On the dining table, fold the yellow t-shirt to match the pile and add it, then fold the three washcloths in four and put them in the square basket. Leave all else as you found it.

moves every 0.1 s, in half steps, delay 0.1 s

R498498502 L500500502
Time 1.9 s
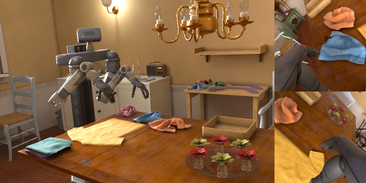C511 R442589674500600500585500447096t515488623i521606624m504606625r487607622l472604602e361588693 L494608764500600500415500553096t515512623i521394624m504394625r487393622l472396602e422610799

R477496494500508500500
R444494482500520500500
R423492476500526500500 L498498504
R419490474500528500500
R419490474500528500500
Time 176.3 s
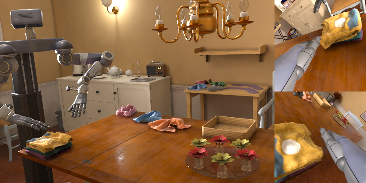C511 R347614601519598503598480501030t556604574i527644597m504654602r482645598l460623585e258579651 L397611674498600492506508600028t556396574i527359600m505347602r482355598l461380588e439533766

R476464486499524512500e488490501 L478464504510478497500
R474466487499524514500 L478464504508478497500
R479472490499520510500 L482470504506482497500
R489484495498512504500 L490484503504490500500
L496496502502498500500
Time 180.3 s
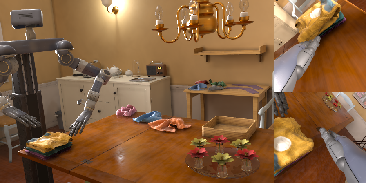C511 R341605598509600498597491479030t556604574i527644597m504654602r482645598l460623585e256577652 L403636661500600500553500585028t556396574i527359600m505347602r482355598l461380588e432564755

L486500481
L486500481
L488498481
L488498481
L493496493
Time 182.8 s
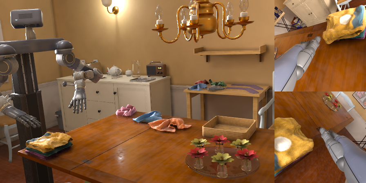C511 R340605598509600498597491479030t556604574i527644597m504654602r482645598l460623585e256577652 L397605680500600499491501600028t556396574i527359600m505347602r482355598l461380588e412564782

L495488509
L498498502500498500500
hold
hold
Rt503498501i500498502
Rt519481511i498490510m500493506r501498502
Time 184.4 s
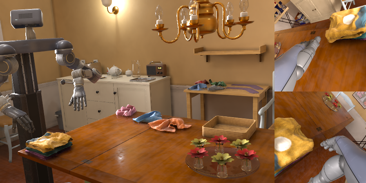C511 R340605598509600498597491479096t516488623i521606624m504607626r487607621l471603603e256577652 L396602682500600500486500599029t556396574i527359600m505346602r482355598l461379588e410564783

Lt500576544i495527520m499535520r503517515l505507507
Lt457590540i496527516m499534516r504527519l509514513
Lt441572522i498518509m500525508r503523513l508511510
Lt458542505m500514503r502518508l506507506
Lt482519497r501511503l503505504
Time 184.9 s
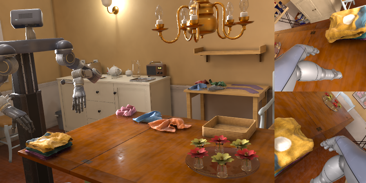C511 R340605598509600498597491479096t515488623i521606624m504606626r487607621l472604602e256577652 L396602682500600500486500599090t538494626i521391623m504386625r486383618l469390598e410564783

Lt491507497l502504503
Re510510503 Lt494503499
Re530526513
Re544534521
Re550534521
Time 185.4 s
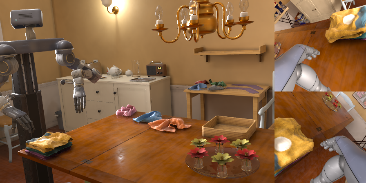C511 R340605598509600498597491479096t515488623i521606624m504606626r487607621l472604602e259580654 L396602682500600500486500599096t516512623i521394624m504393626r487393621l472395602e410564783

Re550534519
R506498501500500502500t500513502i500491502m500492500r500491500l500494503e543528510 L506498499500494500500t499492501i500508501m500509499r500510500l500506503
R518492502500504502500t500517502i500488502m500488500r500488500l501491505e532520495 L520492498500484500500t499489501i500515501m500513499r500513500l500509505
R524488501502508502500t500515501i500488501m500489500r500488500 L530490497500476500500t500488501i500514501m500511500r500513500
R526488503502510502500t500510500i500490500m500489500r500488500l500494503 L532490499500474500500t500488500i500512500m500513500r500513500l500506503
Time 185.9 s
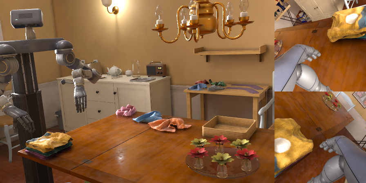C511 R342604598508600498597492478086t515498625i521598626m504599626r487599622l472599605e271588657 L398602682500600500480500598088t515505624i521403625m504401625r487402621l472400605e409565783

R528488503500510502500t500502499i500491499m500489499r500489500l500493503 L532490499500474500500t500489500i500505500m500511500r500506500l501509503
R526488501500510502500t500504500i500497500m500495500r500495500l500492502 L532490499500474500500t500495500i500504500m500505500r500506500l500509502
R526488501500510500500i500497500m500495500r500497500l500496501 L532490497500474500500i500501500l500505501
R526488501500510500500t500505500m500499500l500497500 L532490497500474498500t500490500i500506500m500502500l500502500
R526488503500510502500t501516499i500491500m500496500r500498500 L532490497500474498500t500498500i500502500
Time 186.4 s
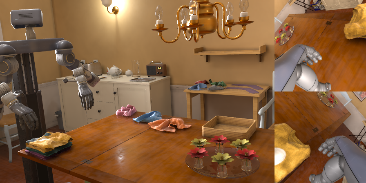C511 R350601598506600498595493468064t515508625i521587626m504587625r487587622l472588609e278592653 L407599681500600500456500590065t515493624i521414626m504413625r487414621l472413609e406572779

R526488503500510502500t500501500i500500499m500499500 L532490499500474500500t500489500i500505500m500504500
R526488501500508502500t500496500i500500499 L530490499500474500500t500503500i500499500m500501500
R526488501502508502500 L532490499500474498500
R526488501502510502500 L532490497502474500500
R526488501500510502500i500500501 L530490497502474500500
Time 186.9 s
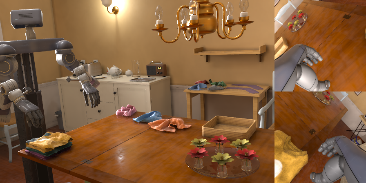C511 R358598599504600499591496460059t515511625i521584625m504584625r487585622l472587609e291596651 L417596680500600500435501576056t515488625i521417626m504416625r487415621l473413609e406578772

R526488501500510502500 L530490497500474498500i500499500
R526486503500508500500 L532488499500474498500
R526486503500508500500 L532488499500474500500
R526488501500510502500e581496524 L530490499500474500500
R526488501500510502500e577492524 L530490497500474498500
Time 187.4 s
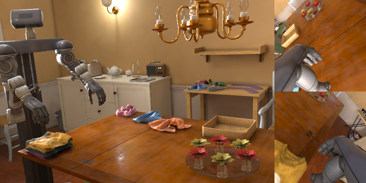C511 R366595599503600499587497452060t515509625i521584626m504584625r487585622l472587609e310598654 L426594679500600500418500557059t515490625i521416626m504416625r487415621l473413609e408582762

R526488503500508502500e562490518 L532490497500474500500
R526488501500508502500 L532490497500474500500
R526488501500510502500 L530490497500474498500
R526488501500510502500 L530488499500474498500
R524488501500510502500 L530488499500474500500
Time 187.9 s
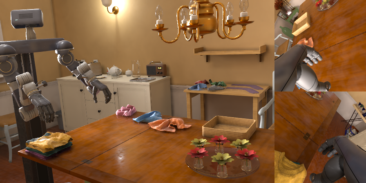C511 R373592599501600500583499444060t515509625i521584626m504584625r487585622l472587609e327596659 L435591678500600500406500535059t515490625i521416626m504416625r487415621l473413609e413583753

R518490502 L524492498500480500500
R508494501500502500500
L500498500
hold
hold
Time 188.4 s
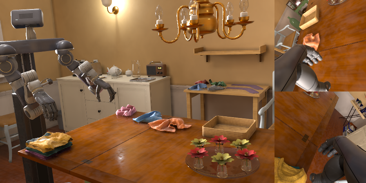C511 R378590599500600500580500440060t515509625i521584626m504584625r487585622l472587609e333594660 L440590678500600500402500521059t515490625i521416626m504416625r487415621l473413609e417582749

R498500500
hold
B500503500
B498508500
B497514500
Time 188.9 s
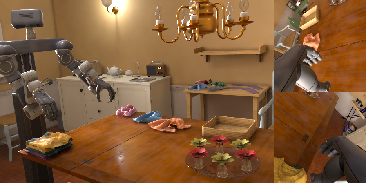C511 R378590600500600500580500440060t515509625i521584626m504584625r487585622l472587609e333594660 L441590678500600500402500522059t515490625i521416626m504416625r487415621l473413609e417582749

B495521500
B494527500
B493532501
B492536501
B490541500
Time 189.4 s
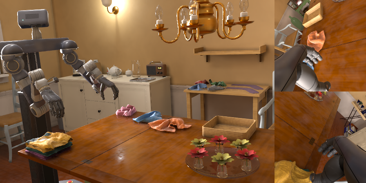C511 R384590613500600500580500440060t515509625i521584626m504584625r487585622l472587609e338594672 L447590692500600500402500521059t515490625i521416626m504416625r487415621l473413609e422582761

B489546500
B489550501
B488554501
B487557501
B486560501
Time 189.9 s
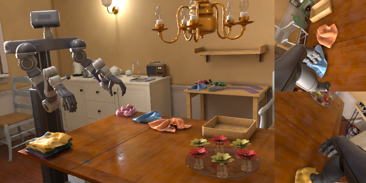C511 R396590639500600500580500440060t515509625i521584626m504584625r487585622l472587609e349594696 L458590717500600500402500521059t515490625i521416626m504416625r487415621l473413609e433582785

B486563501
B486565500
B485567500
B484568501
B484569501
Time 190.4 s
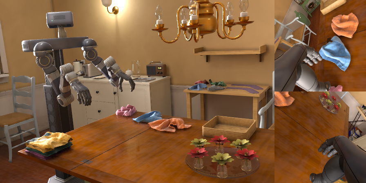C511 R411590672500600500580500440060t515509625i521584626m504584625r487585622l472587609e364594729 L474590751500600500402500521059t515490625i521416626m504416625r487415621l473413609e448582819

B485569501
B485568501
B485567501
B485565501
B485564501
